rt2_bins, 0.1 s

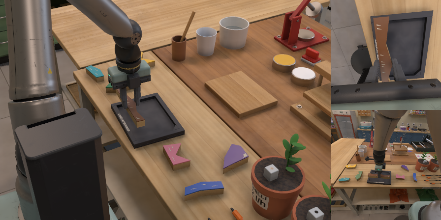R 319 -313 87, 0 0 -100, -8 -100 0, 27. Base. Camera -683 117 889, 70 -38 -61, -48 -88 0

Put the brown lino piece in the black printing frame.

0 128 128 125 128 127 128 216 128 128 128
